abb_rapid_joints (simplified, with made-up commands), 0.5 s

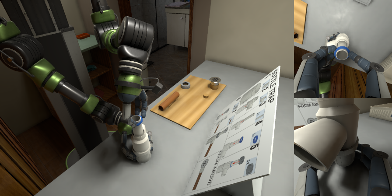R joints -51 17 28 -153 -35 -97, 527 108 25, 95 -9 -30, -10 -99 -1, 49, tips 0 -33 145, 12 33 146, -12 34 146. L joints -8 6 103 28 -80 136, 535 106 193, 0 0 -100, 58 -81 0, 32, tips 0 22 142, 12 -25 147, -12 -29 147. Torso joints 768. Base. Camera 890 -49 544, -70 40 -59, 55 83 -10
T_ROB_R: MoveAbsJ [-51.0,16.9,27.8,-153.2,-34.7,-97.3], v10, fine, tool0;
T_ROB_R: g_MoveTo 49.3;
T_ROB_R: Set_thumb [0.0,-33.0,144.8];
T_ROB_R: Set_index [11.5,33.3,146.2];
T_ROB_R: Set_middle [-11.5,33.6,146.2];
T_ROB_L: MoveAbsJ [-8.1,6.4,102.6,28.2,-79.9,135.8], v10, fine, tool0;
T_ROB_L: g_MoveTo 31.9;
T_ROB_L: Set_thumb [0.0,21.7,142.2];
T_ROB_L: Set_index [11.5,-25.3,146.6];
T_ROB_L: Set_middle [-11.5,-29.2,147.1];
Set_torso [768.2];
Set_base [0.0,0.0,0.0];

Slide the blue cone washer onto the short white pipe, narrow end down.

T_ROB_R: MoveAbsJ [-51.0,17.0,27.6,-153.1,-34.8,-97.3], v10, fine, tool0;
T_ROB_R: g_MoveTo 34.7;
T_ROB_R: Set_thumb [0.0,-1.9,134.2];
T_ROB_R: Set_index [11.5,5.5,137.3];
T_ROB_R: Set_middle [-11.5,6.5,139.0];
T_ROB_L: MoveAbsJ [-8.3,6.3,102.8,28.5,-80.4,135.3], v10, fine, tool0;
T_ROB_L: g_MoveTo 44.1;
T_ROB_L: Set_thumb [0.0,29.0,145.5];
T_ROB_L: Set_index [11.5,-28.5,146.7];
Set_base [0.2,0.1,0.0];
